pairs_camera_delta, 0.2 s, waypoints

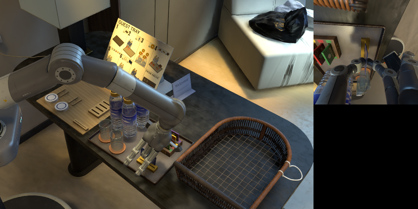R -32 198 1418, -32 63 71, -59 46 -67, 0, tips 0 -12 176, 30 110 169, 0 9 178, -30 109 168. Base. Camera 1934, 2 -75 -66

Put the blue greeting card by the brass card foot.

position x=-1 y=+9 z=+8 rotation rx=+0.0 ry=+0.1 rz=+0.0 thumb thumb_x=+0 thumb_y=+3 thumb_z=-2 index index_x=+0 index_y=+7 index_z=-6 middle middle_x=+0 middle_y=-6 middle_z=-2 ring ring_x=+0 ring_y=+0 ring_z=+0 | base forward=+0 left=+0 turn_left=+0.1
